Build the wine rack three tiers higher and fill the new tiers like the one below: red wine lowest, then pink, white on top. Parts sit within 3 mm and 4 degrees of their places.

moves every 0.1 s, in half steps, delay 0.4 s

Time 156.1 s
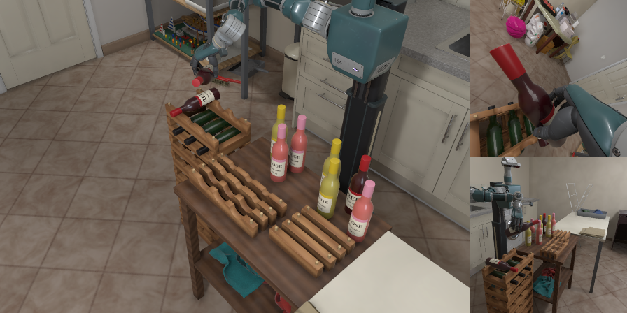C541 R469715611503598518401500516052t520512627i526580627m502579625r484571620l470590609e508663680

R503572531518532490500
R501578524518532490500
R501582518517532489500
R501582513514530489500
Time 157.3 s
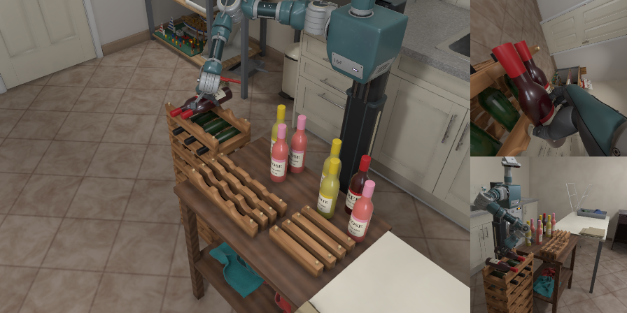C541 R471760631541583538431501572052t522513627i526580627m503579625r484570620l471590609e494670657

hold
hold
R504506499497498503500
R506520500494496506500
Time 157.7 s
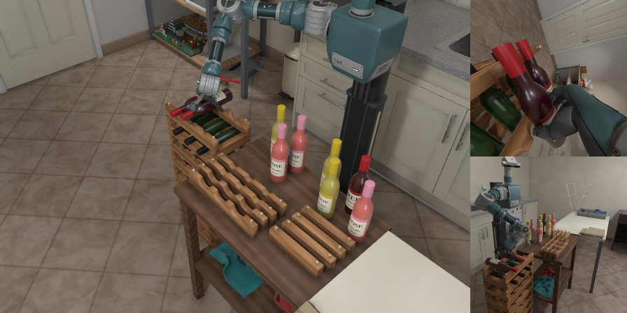C541 R471761631541583538431501573051t522513627i526580627m503579625r484570620l471590609e494671657

R506528500494496506500
R504528501497496506500
R503524500e499520493
R501516499
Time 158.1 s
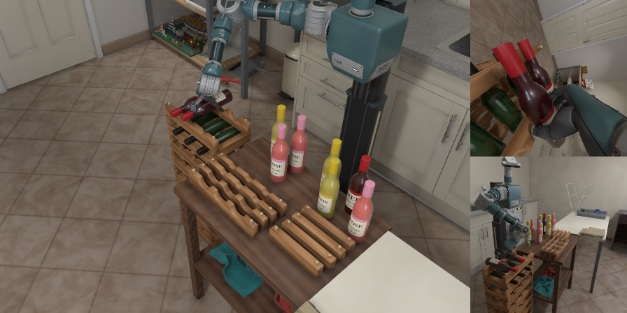C541 R471763631540584537431501572052t522513627i526580627m503579625r484570620l471590609e494671657

R501508499
R501502499
hold
hold
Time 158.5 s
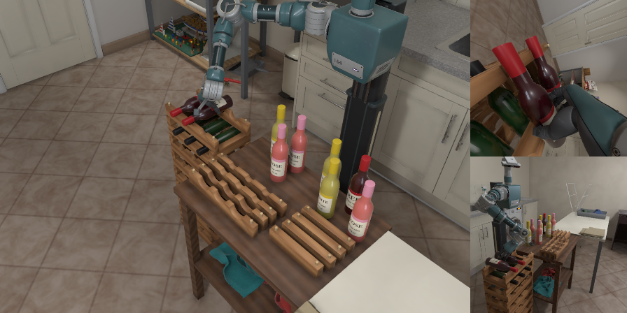C541 R471770631536586537429500571052t522513627i526580627m503579625r484570620l471590609e494674656

hold
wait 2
Rt496497498i501510500m500512500r499513501l502500500
Rt495492496i501515499m500514500r500515501
Rt496492497i502517498m500514500r500516502
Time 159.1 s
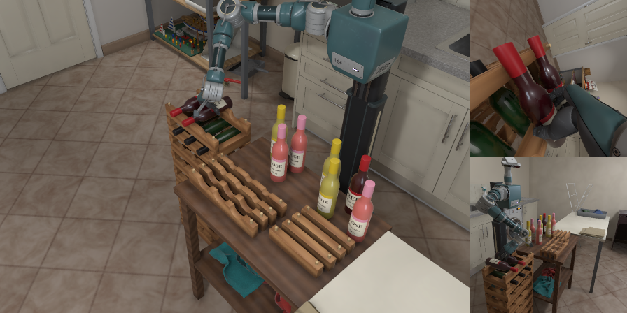C541 R471771631536586537429500571052t522513627i526580627m503579625r484570620l470590609e494675655

R503502503t498495498i501506499m500506500r499514499
Ri497496500m500498500r500507499
Ri496492501m501494500r501502500
Rm502492500r502498501
Ri498497500m501497500r502498501
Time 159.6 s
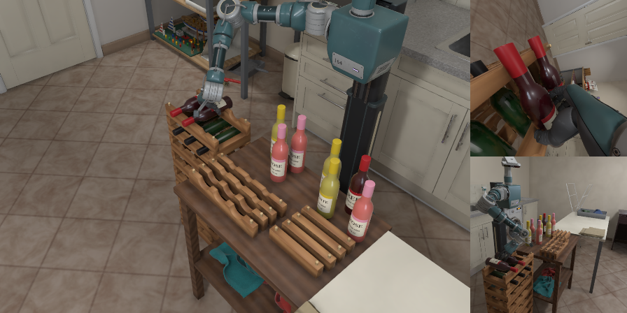C541 R471771631536586536429500571070t518507624i527594626m502591626r484584621l471590609e494675655

Ri498499500m500501500r502499500
Rr502500500
hold
Ri499500499
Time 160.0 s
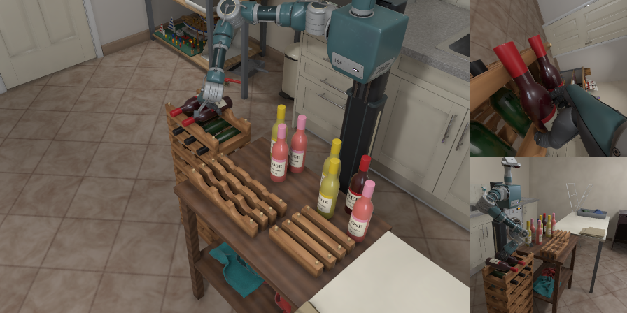C541 R471771631536586536429500571067t517506623i524589626m503587626r485590621l472590609e494675655

R503494500
R504472499
R501448499
R483430503496500504500
R463424509490500510500
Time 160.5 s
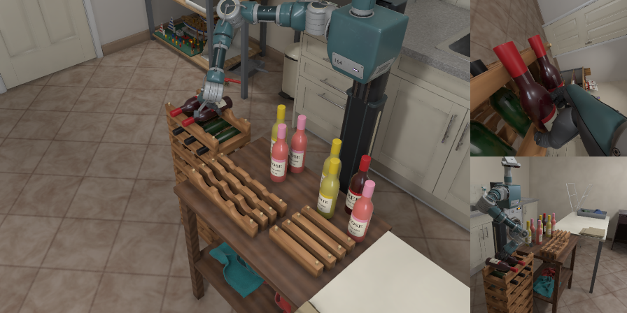C541 R471771631536586536429500571067t517506623i521588626m503588626r487589621l472590609e494675655

R446430514487500513500
R438444517486500514500
R446456511487500513500
R463468509490500510500
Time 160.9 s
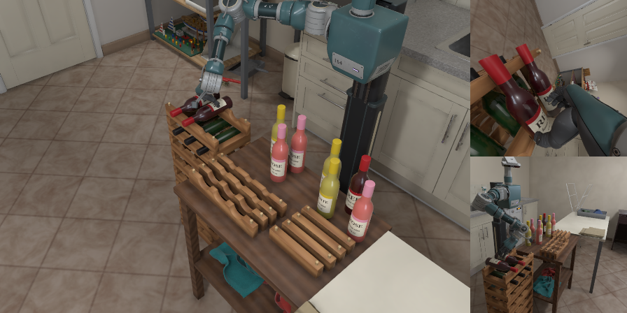C541 R468759631534588534429500570067t517506623i521588625m503588626r487589621l472590609e495672660

R484482504
hold
R501498499
hold
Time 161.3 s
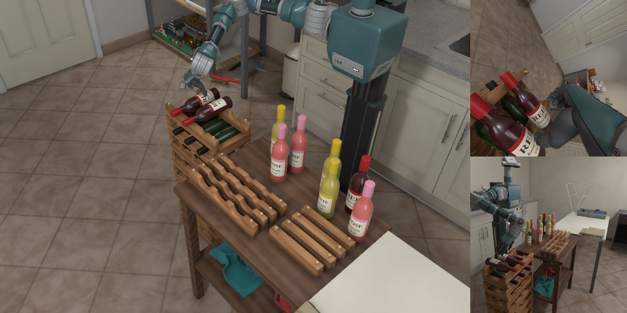C541 R456749634526593525429500570067t517506623i521588625m503588626r487589621l472590609e500668669

hold
hold
B498503500
B494510500
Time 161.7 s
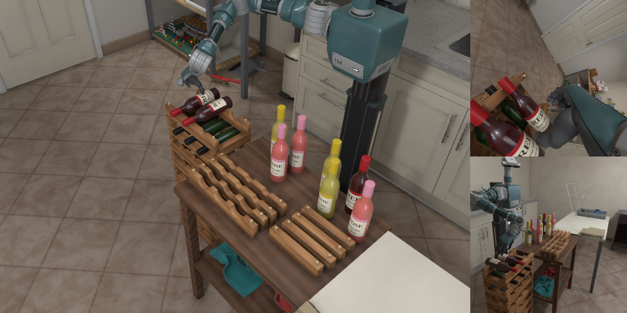C541 R454747634525594524429500571067t517506623i521588625m503588626r487589621l472590609e501668670

B486520500
B479530500
R510494499 B473538500
B468545500
B465550500
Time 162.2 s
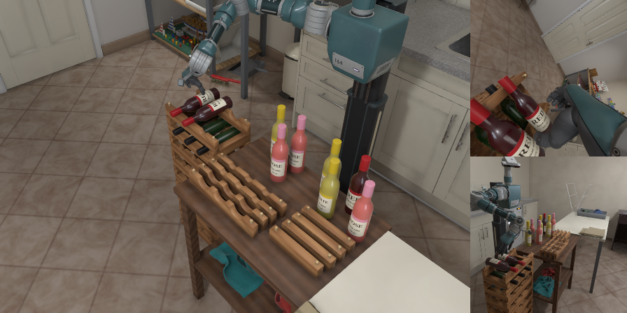C541 R455748634525594524429501571067t517506623i521588625m503588626r487589621l472590609e502668670

B463552500
B463553500
B464551500
B468547500
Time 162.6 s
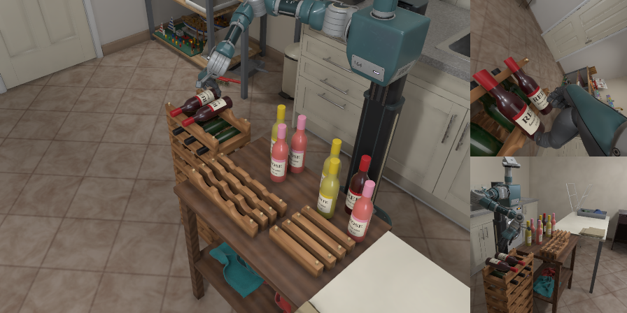C541 R475747629524594524429500570067t517506623i521588625m503588626r487589621l472590609e521668665

B472541500
B476534500
B482525500
B489515500
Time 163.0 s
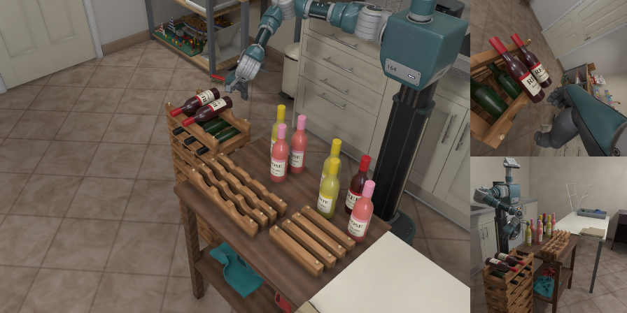C541 R502747622525594524429500571067t517506623i521588625m503588626r487589621l472590609e548668658

hold
hold
hold
hold
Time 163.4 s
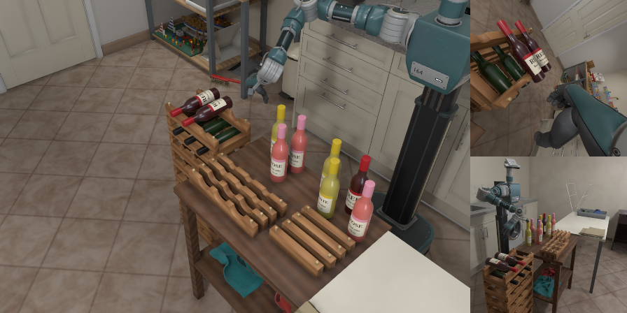C541 R520747617524594524429500570067t517506623i521588625m503588626r487589621l472590609e566668653

hold
hold
hold
hold
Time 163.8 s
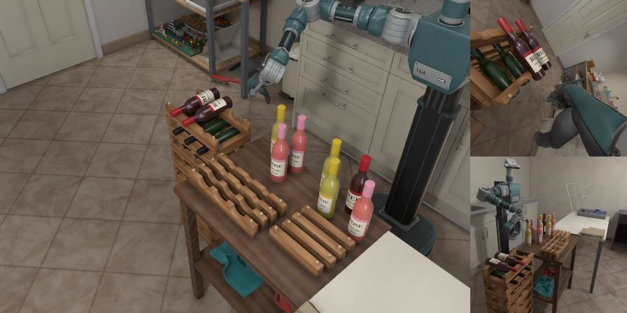C541 R520748617525594524429501571067t517506623i521588625m503588626r487589621l472590609e567668653

hold
hold
R503488497497496503500t498498501i500501500m501502500r500501500l500501499
R504478493493490507500t498497501i500503500m501503500r500503500l500503499
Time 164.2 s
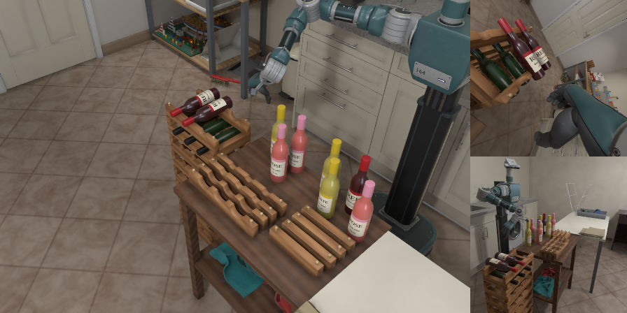C541 R521747617524594524429500571067t517506623i521588625m503588626r487589621l472590609e567668653

R501472479487486513500m500503500l500503499
R497472458483482514500
R490476431482478516500
R486480410479478516500
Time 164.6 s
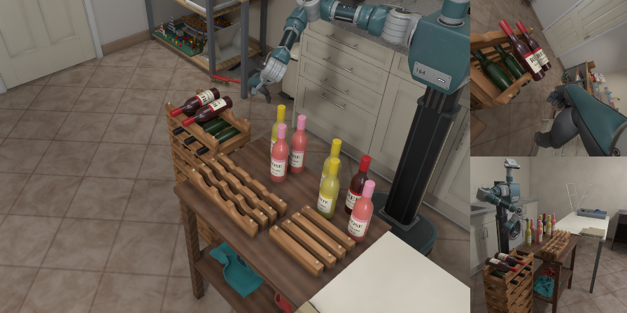C541 R521746616523595523428500569069t516505624i521589625m504589626r487589621l473590609e568668653

R483484398480480514500
R481488397482484513500
R480490398483486511500e472488446
R481492397483488511500
